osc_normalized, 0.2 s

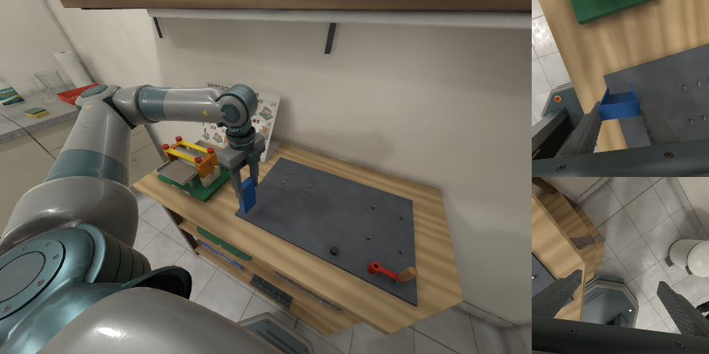R 405 -446 184, 0 0 -100, -69 -72 0, 128. L 421 270 135, 0 0 -100, 99 -15 0, 57. Base. Head 29 44. Camera 126 38 546, 63 35 -70, 49 -87 0

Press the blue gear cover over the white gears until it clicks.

[0.001, -0.002, -0.001, 0.000, 0.000, 0.000, -1.00, -0.161, 0.231, 0.065, 0.000, 0.000, 0.000, 0.26, 0.000, 0.000, 0.000, 0.000, 0.000]
